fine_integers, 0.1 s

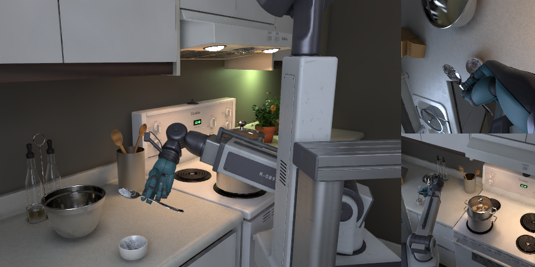R 96 533 163, -96 20 -17, 23 33 -91, 0, tips 15 40 122, 23 54 121, 6 53 123, -8 29 65, -17 31 57. Camera -775 485 538, 97 -11 -22, -11 -99 0
9605,53330,16346,-11573,-13786,7123,0,1511,4021,12231,2347,5432,12104,585,5336,12258,-773,2867,6470,-1658,3072,5669

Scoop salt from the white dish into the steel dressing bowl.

11129,56944,18077,-12385,-12851,6054,0,1573,5016,11864,2246,5112,12025,533,4784,11965,-801,2896,6315,-1618,3018,5827
